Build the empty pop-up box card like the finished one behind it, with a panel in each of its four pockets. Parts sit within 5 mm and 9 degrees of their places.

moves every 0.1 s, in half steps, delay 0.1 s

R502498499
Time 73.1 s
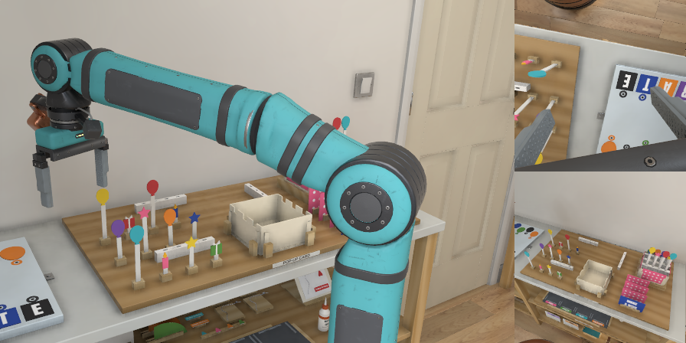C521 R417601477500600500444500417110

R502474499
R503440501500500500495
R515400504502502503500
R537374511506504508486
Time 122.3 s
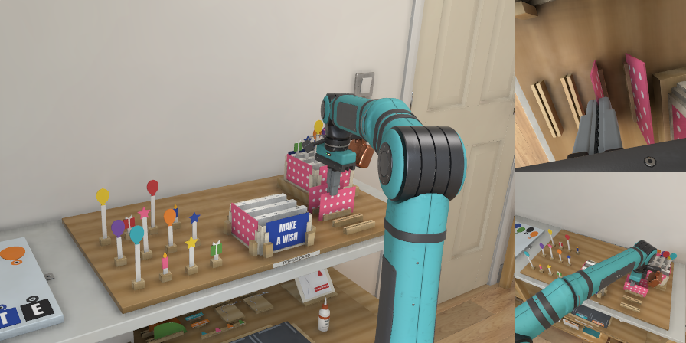C521 R552643591500600500446500584001

hold
R501492498
R499466497
R499432494500496500500
R491394487500482500500
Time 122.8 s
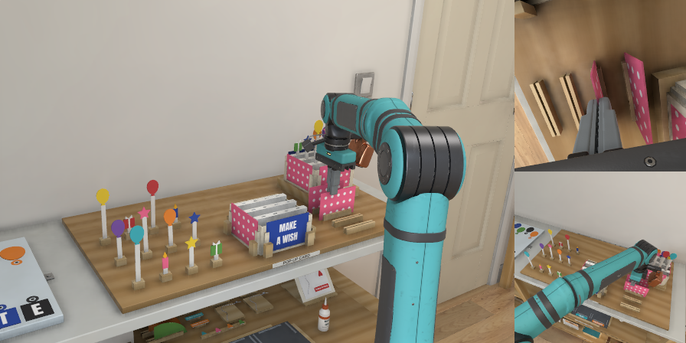C521 R552643591500600500446500584001

R483376478500464500500
R470388466500442500500
R461416456500422500500
R453450448500408500500
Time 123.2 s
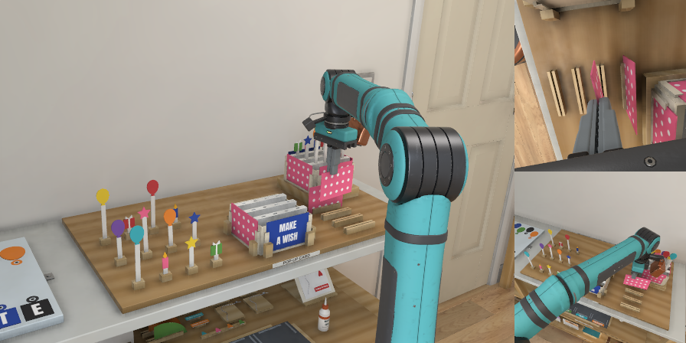C521 R550626589500600500434500575001

R450476446500400500500
R448492444500398500500
R448498441500396500500
R448498442500396500500
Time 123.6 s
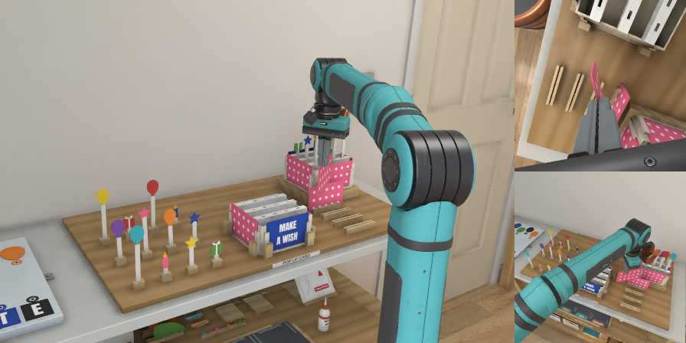C521 R543620582500600500408500539001

R448498443500396502500
R452504446498402502500
R455510449498410502500
R466528461500432500500
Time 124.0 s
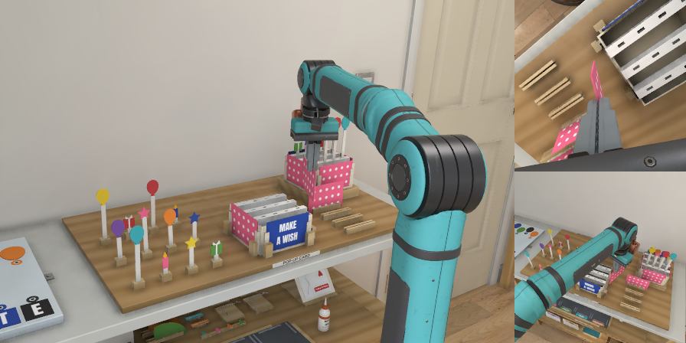C521 R534620572500600500403500476001

R478542472500456500500
R489536486500478500500
R495524493
hold
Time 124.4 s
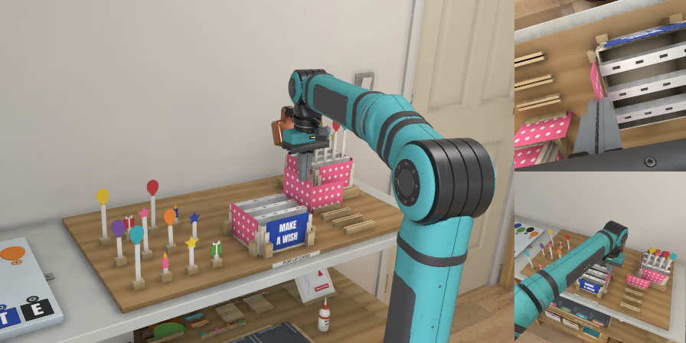C521 R530626567501600500415500447001

hold
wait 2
R499498494
R497498493
R497504493
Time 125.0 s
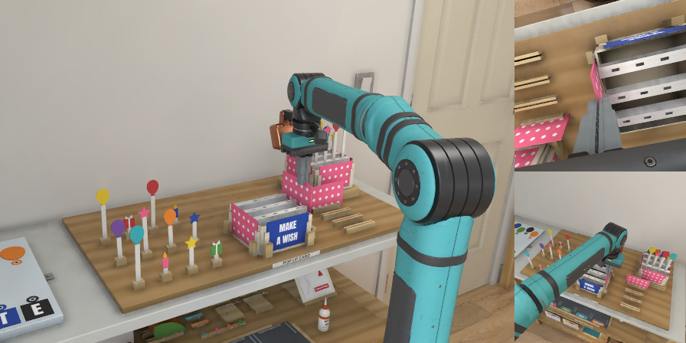C521 R529627567500600500416500446001

R498510496
R499516497
R499518497
hold
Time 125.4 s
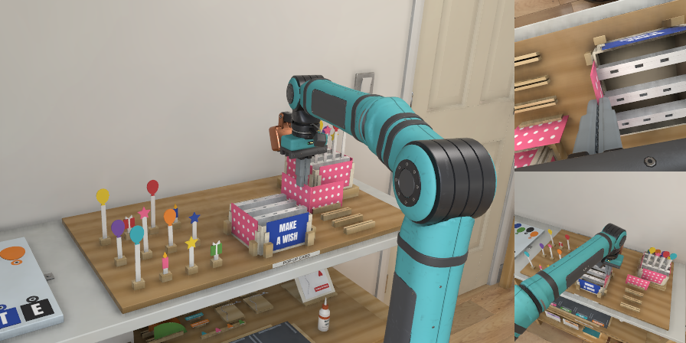C521 R529629567500600500415500447001

hold
hold
hold
R502522497
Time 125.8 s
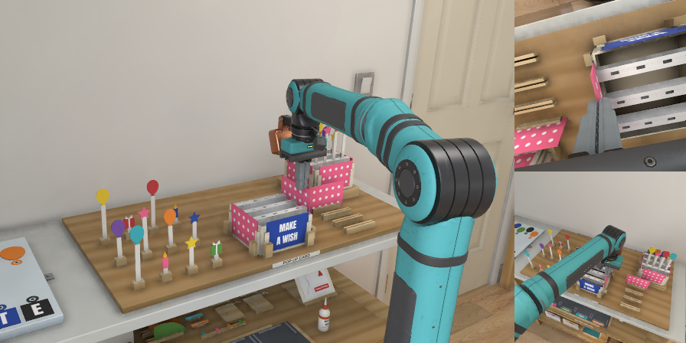C521 R529630567500600500415500447001

R502546497
R502566497
R501566498
R501548498
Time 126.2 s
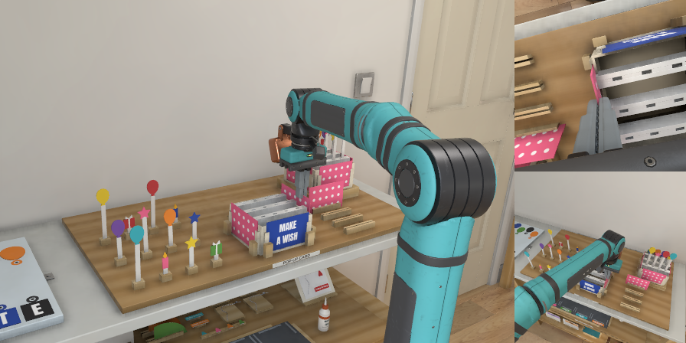C521 R529638566500600500415500447001

R501524498500500500513
hold
hold
hold
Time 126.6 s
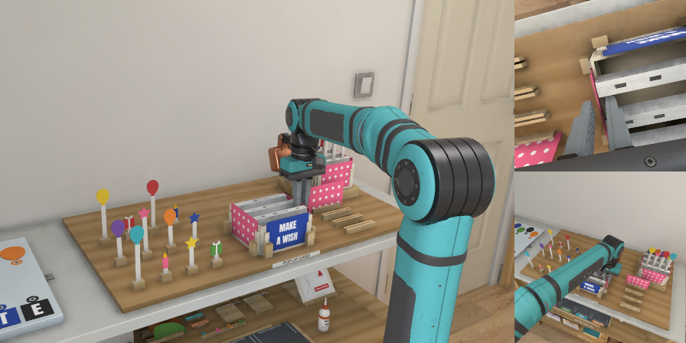C521 R529642567500600499415500447014

R501494498
R503472502500506500500
R506450509500514500500
R516444524500534500503
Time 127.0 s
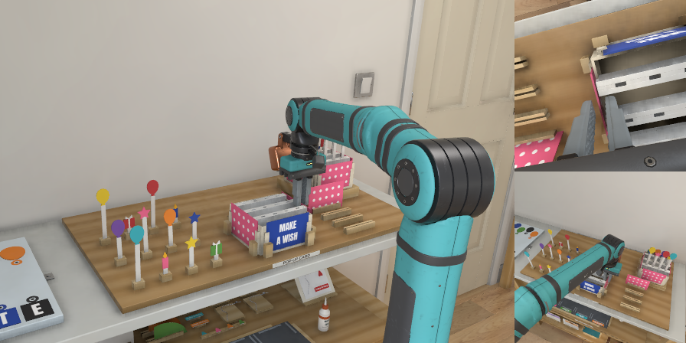C521 R529641567500600499415500448014

R526458541500554500505
R537480557500574500500
R544494568502584501500
R546504572502592501500
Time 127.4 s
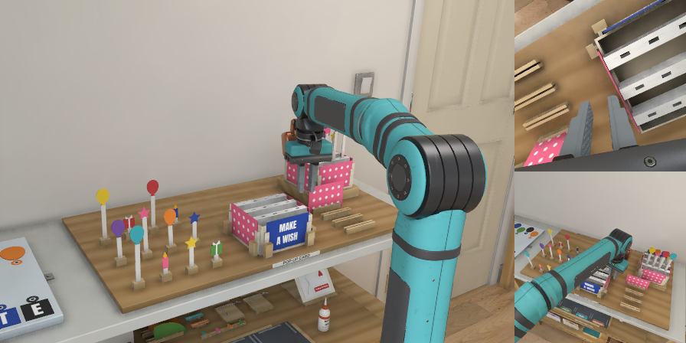C521 R532635572500600499405500469019

R546504574502594498505
R547506573500594498500
R547506575500594498500
R547508574500594500500
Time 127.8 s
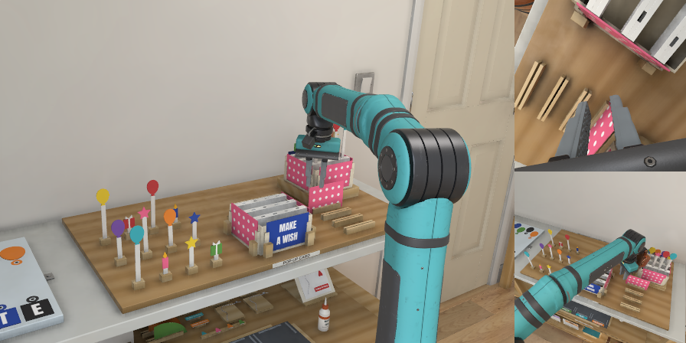C521 R540636586500600499403500525024

R545506573502594499504
R545508569502590499500
R541512562502582499500
R530528548502562499500
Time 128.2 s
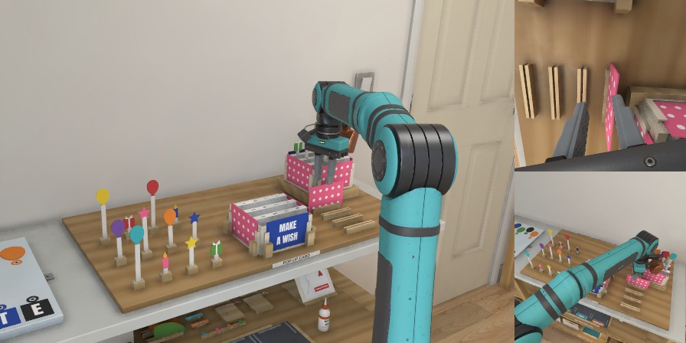C521 R547637598500600500428500570028

R521540530501540499500
R510536513501520498500
hold
R501506498
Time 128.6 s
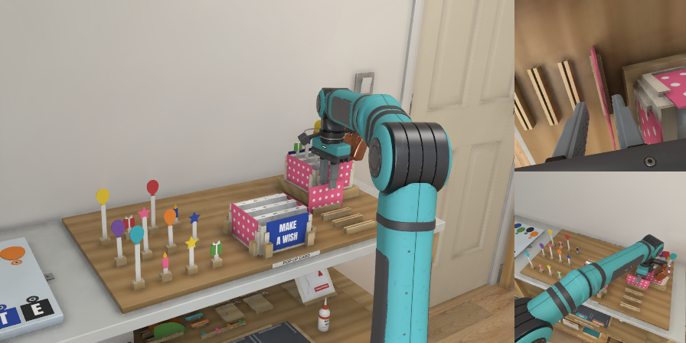C521 R551643603500600500446500584028

hold
hold
hold
R500496500500500500493
R499496502500500500472
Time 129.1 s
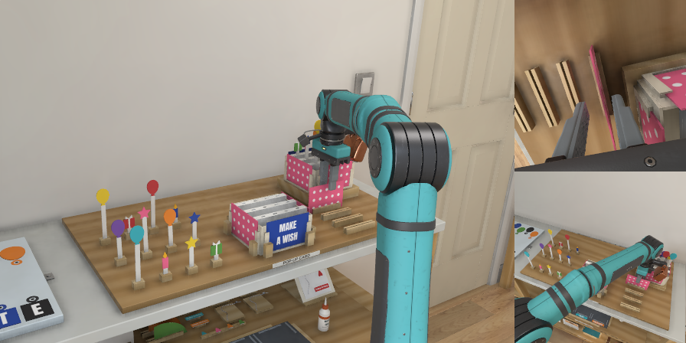C521 R551644603500600500446500584028

hold
R499498502
hold
R501492498
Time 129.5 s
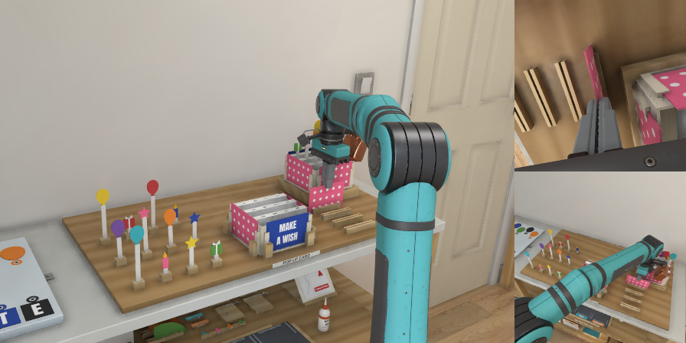C521 R551644604500600500446500584001

R499462497
R498424496500496500500
R491380492500484500500
R484356488500470500500
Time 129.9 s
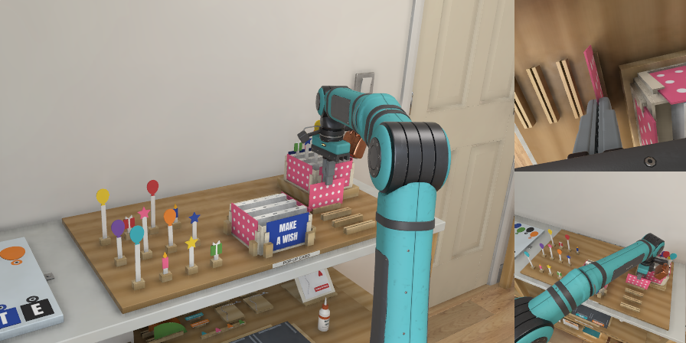C521 R551641604500600500446500584001

R472354481500448500500
R460370476500430500500
R449404470499410502500
R442436467499398501500
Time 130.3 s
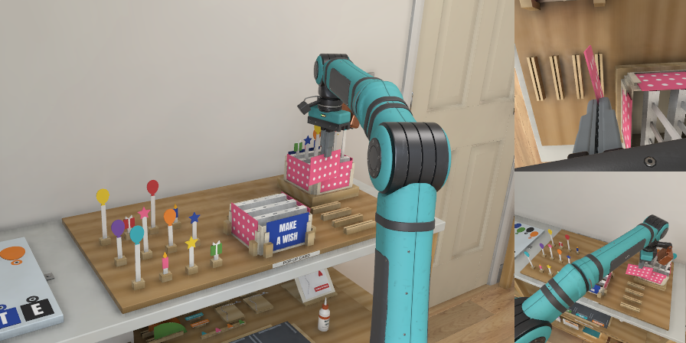C521 R547618602501600500429500570001

R438466465498390501500
R437486464501388502500
R436498464501386502500
R436504464500386502500
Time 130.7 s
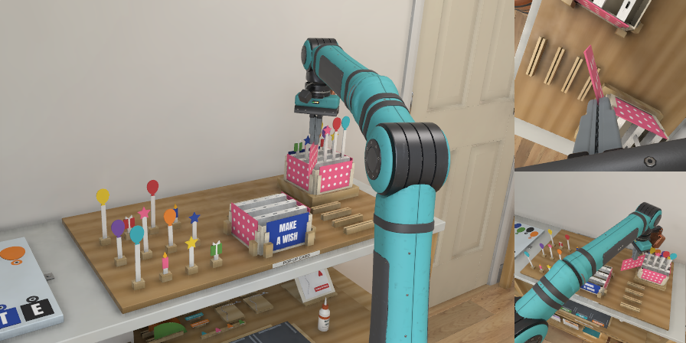C521 R539610598500600500404501527001

R434504465500386500500
R436506464500386500500
R435504465500386500500
R435504464499386502500
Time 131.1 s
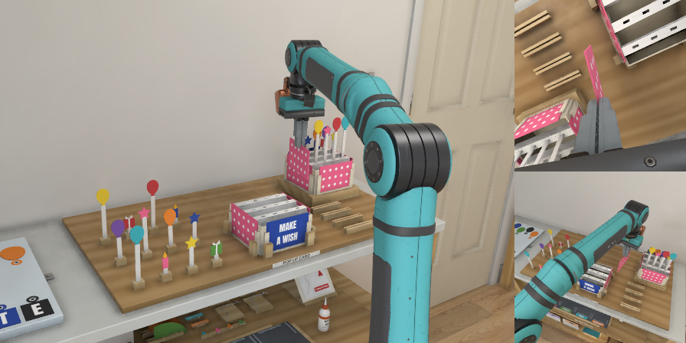C521 R527611592501600500409501458001

R435504464499386502500
R435504464499386501500
R436504464500386500500
R435504465500386500500
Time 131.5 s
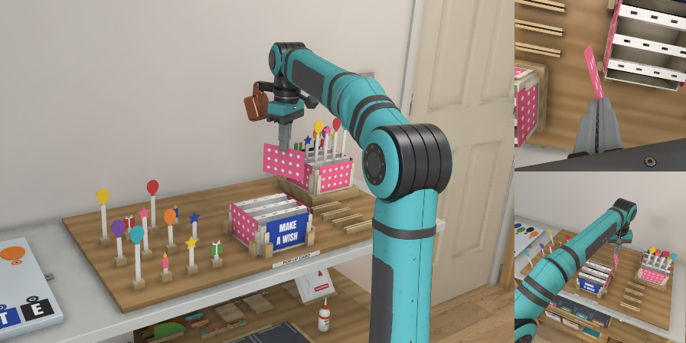C521 R516612587500600500451500413001

R436504464500386500500
R436508466498386502500
R441524466498394502500
R449544470500408502500
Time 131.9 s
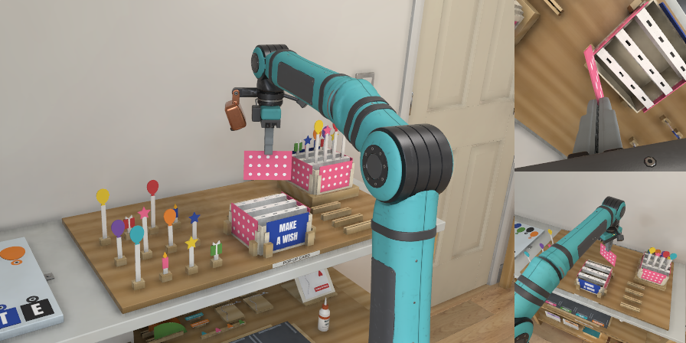C521 R506613581501600500512500401001

R465564478500436500500
R480574485500464500500
R492558493
hold
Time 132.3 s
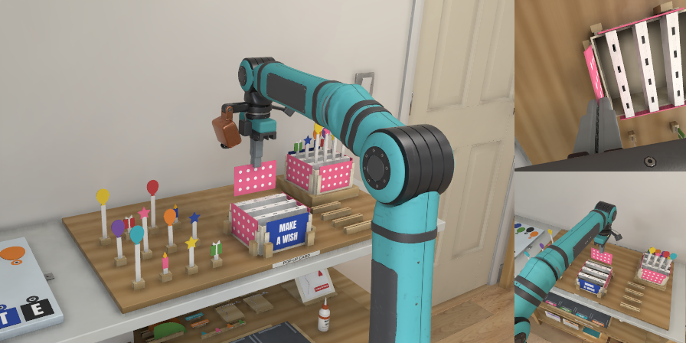C521 R500621578500600500550500413001

hold
hold
hold
R500498496
R503502492
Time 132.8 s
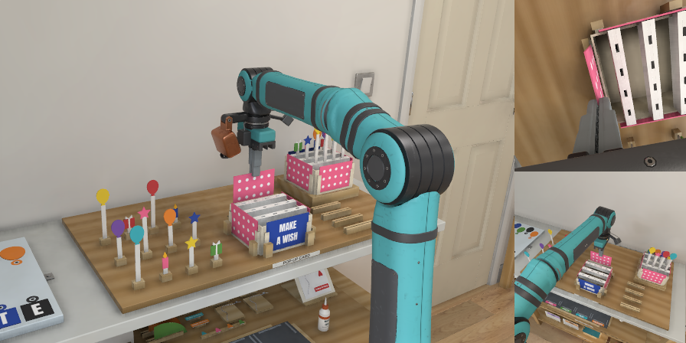C521 R499627578500600500553500415001

R503508492
R503512495
R502516497
R501518498
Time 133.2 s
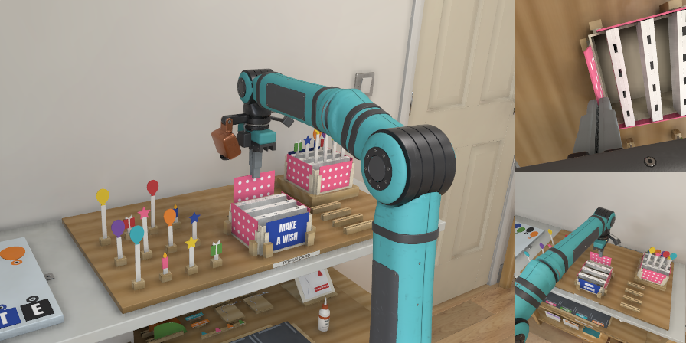C521 R499628577500600500553500415001

hold
hold
hold
hold
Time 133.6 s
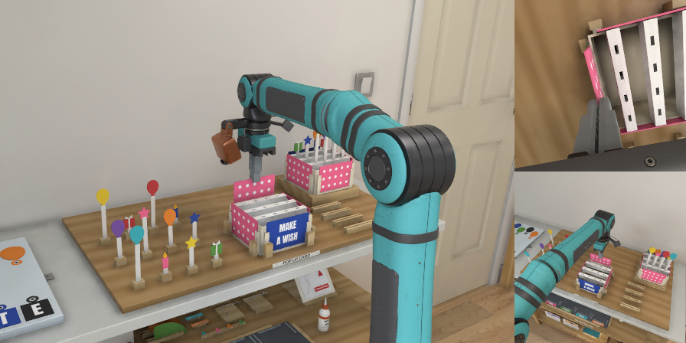C521 R499631577500600500553500415001

R499522497
R501544498
R501566498
R502566497
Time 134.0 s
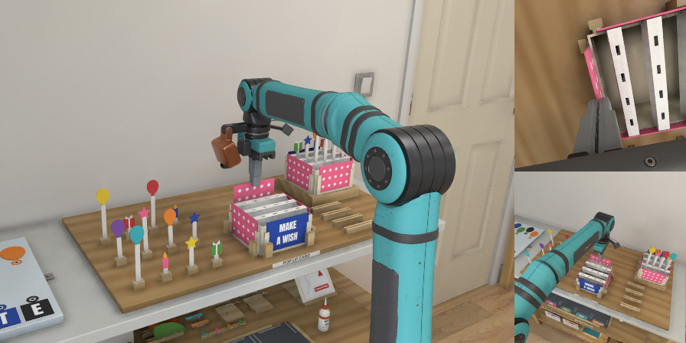C521 R499635577500600500553500415001

R500548496
R500526496500500500513
hold
hold
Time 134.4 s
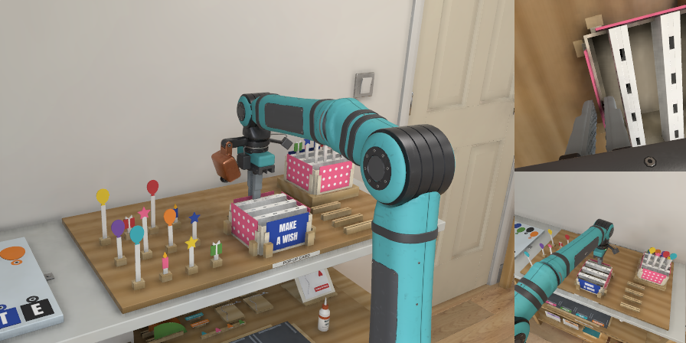C521 R499642577500600500553500415011

hold
R499490497
R493464496
R480432490500500500504
R447416476
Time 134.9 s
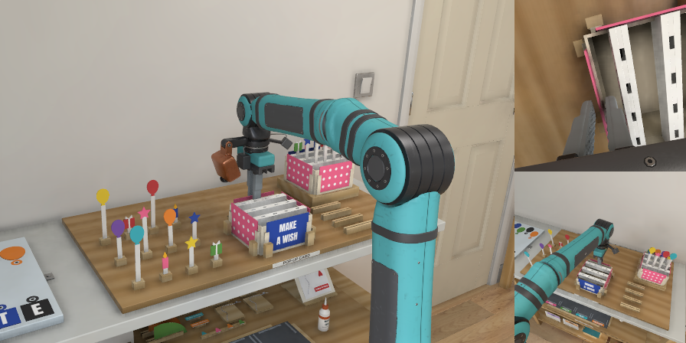C521 R499642577500600500553500415014

R408416462500500500503
R370434447
R347452440500500500504
R335464435
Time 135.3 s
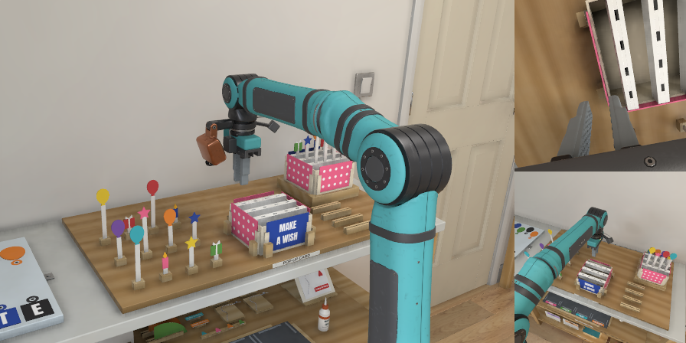C521 R488629573500600500553500415021

R332470433502498501503
R330470432
R330470432501500503504
R330472433499500502500
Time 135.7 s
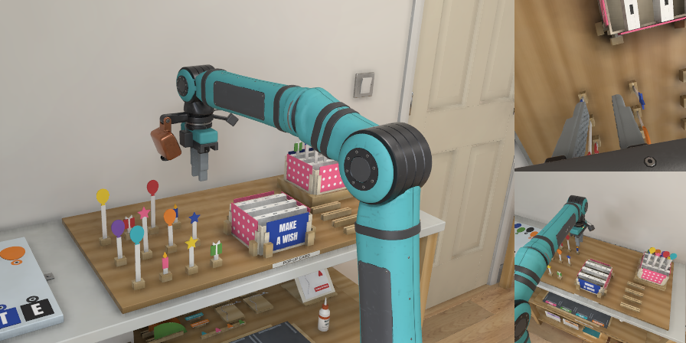C521 R461624563501600500553500415028

R331472434499500502503
R331474434
R334478433499500502503
R347500439
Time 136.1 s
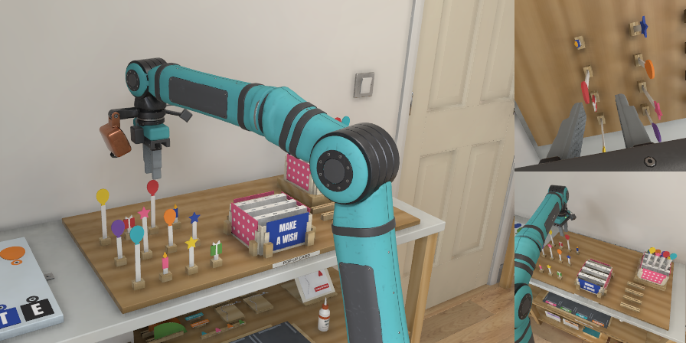C521 R435620553501600500553500415035

R368528447
R407558463
R446572478
R476556490
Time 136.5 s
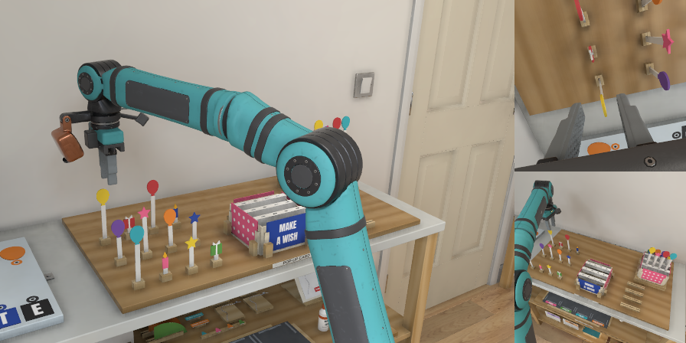C521 R412622544501600500553500415038

R493532496
hold
hold
hold
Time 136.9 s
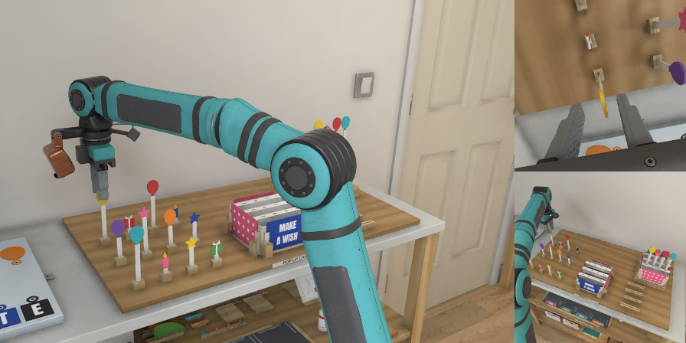C521 R409630543500600500553500415038

hold
hold
R503498499
R504498500
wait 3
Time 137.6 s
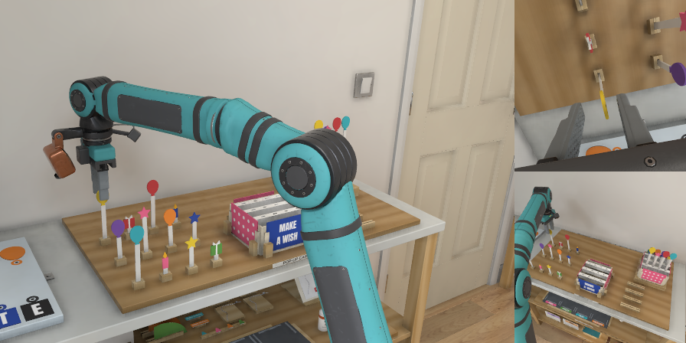C521 R409630543500600500553500415038

hold
R501498498500500500462
hold
hold
hold
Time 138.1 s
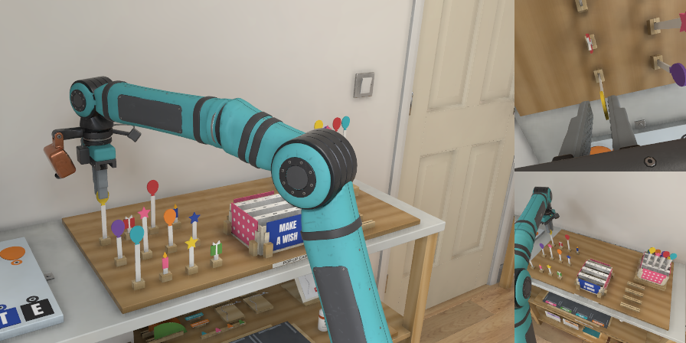C521 R409630543500600500553500415008

hold
hold
R503478499
R506444499
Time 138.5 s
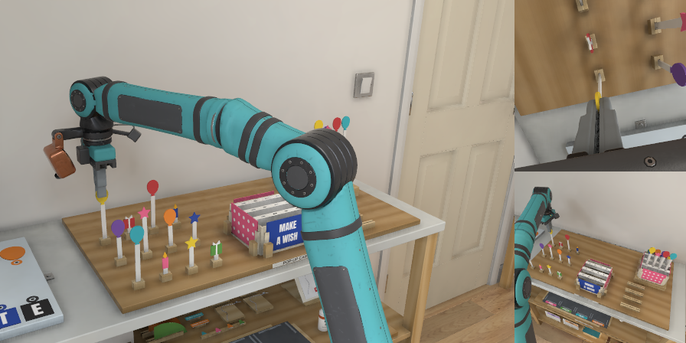C521 R409630543500600500553500415002

R518404504
R543370510
R578370523
R615392535
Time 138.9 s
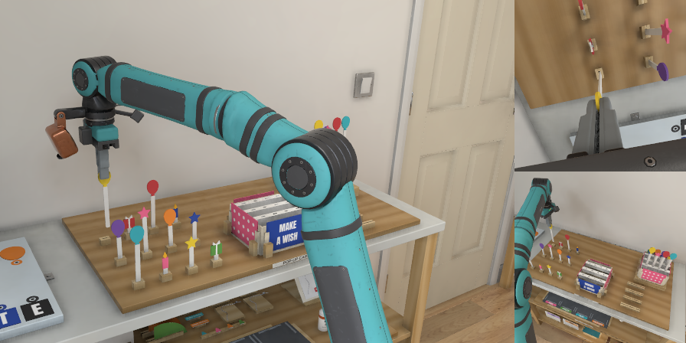C521 R413616544500600500553500415002

R647428545
R666462552
R673486555
R676496554
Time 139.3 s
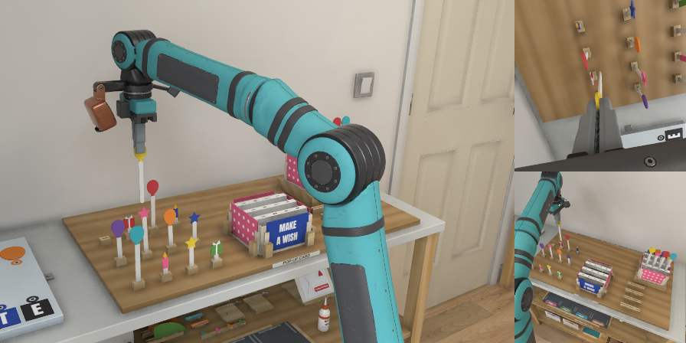C521 R435604551499600499553500415002

R678500555
R678500555
R678500555
R676500554
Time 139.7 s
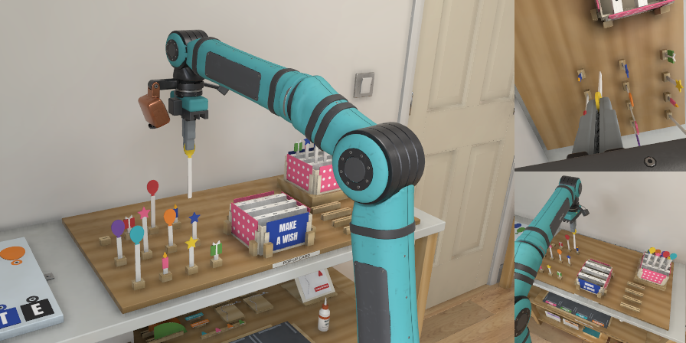C521 R462604560499600499553500415002

R677500552
R677500553
R675500553
R668500552
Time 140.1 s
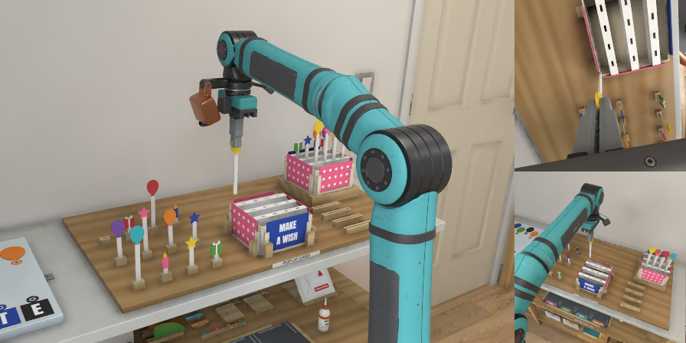C521 R490605569499600499553500415002

R642504545
R606514531501500498500
R564518519
R532514509
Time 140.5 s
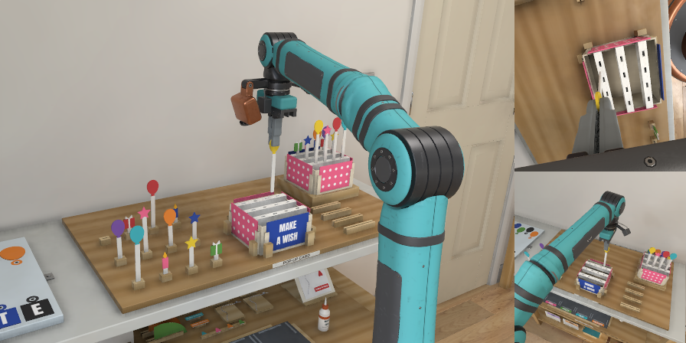C521 R512606576499600499553500415002

hold
hold
hold
hold
hold
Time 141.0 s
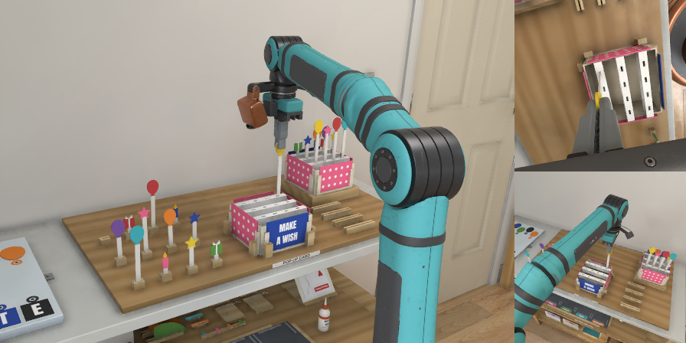C521 R514607577500600500553500415002

hold
R499496494
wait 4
R499502497
R499506497
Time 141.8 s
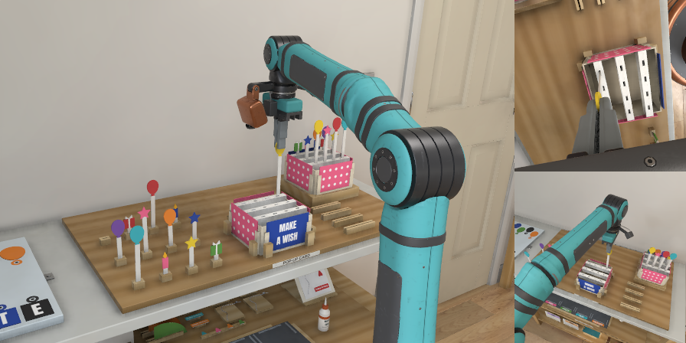C521 R514607577500600500553500415002

R499512497
R499518497500498500500
R499520497500488500500
R499522497500478500500
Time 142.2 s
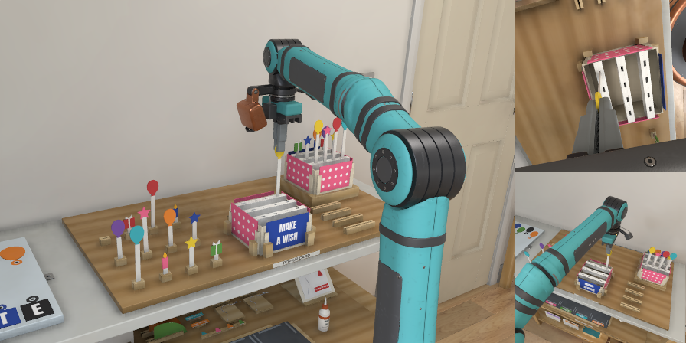C521 R514610577500600500554500416002

R501516498500480500500
R501508498500486500500
hold
hold
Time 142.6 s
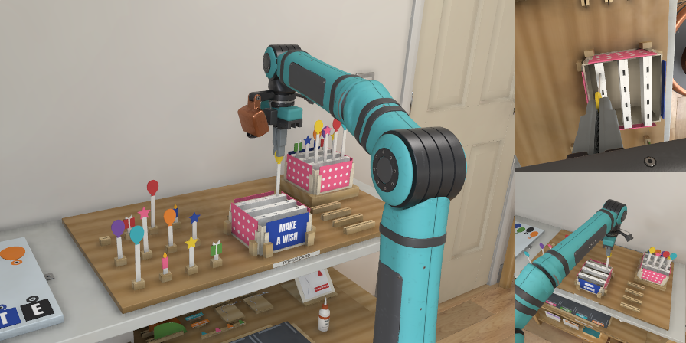C521 R514612577500600500561500421002

hold
R501498496500500500514
hold
hold
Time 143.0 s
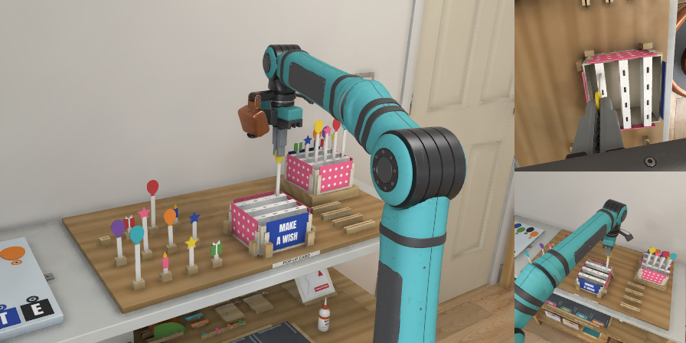C521 R514613577500600499562500422014

hold
R500492497
R493470492
R483448486500502500503
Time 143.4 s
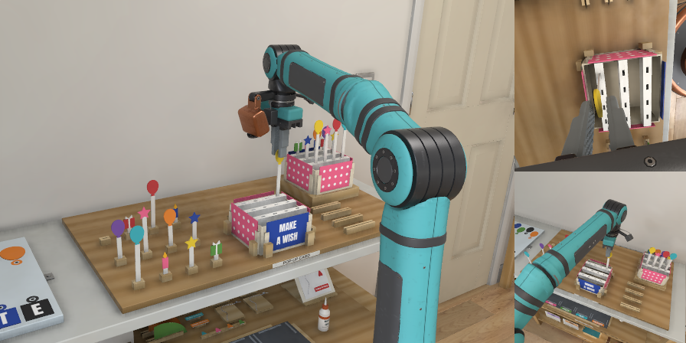C521 R514612577500600499562499422016

R458448469
R430466453502504501500
R399498434
R377522420502504501505
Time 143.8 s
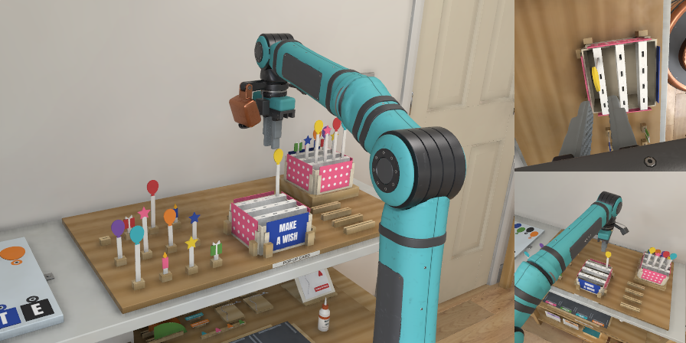C521 R507606573500600500561500421019

R366540412500504500500
R362546410500506500503
R361548408500506500500
R362546408499506502500
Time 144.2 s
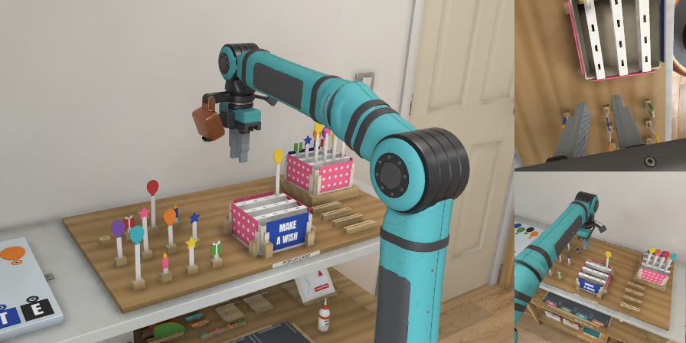C521 R486612560501600500559500419027

R360548407499506502500
R361548409499506502505
R362548408
R361548409501504503500
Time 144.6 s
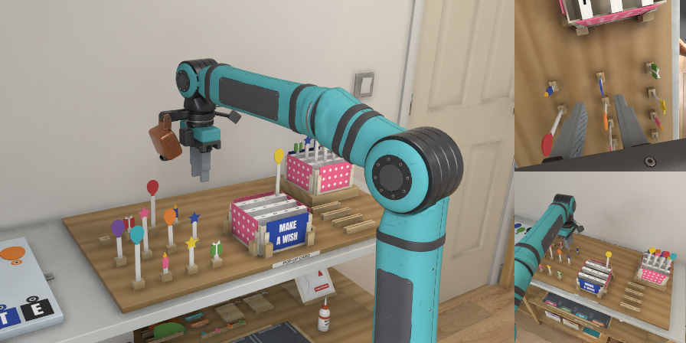C521 R467618547501600500557500418032

R366548412501504503500
R377548418501506503503
R405552437
R437556457
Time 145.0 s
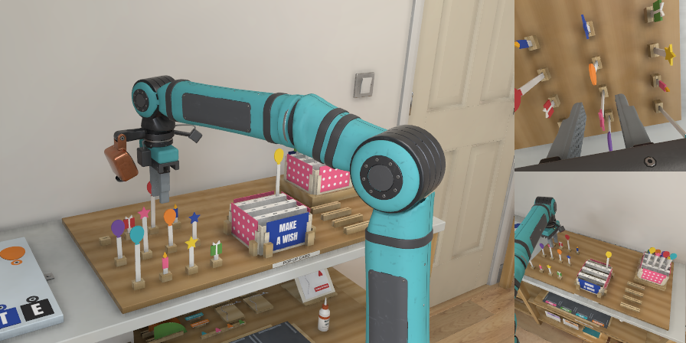C521 R443627532500600501554500416035

R469544478
hold
hold
hold
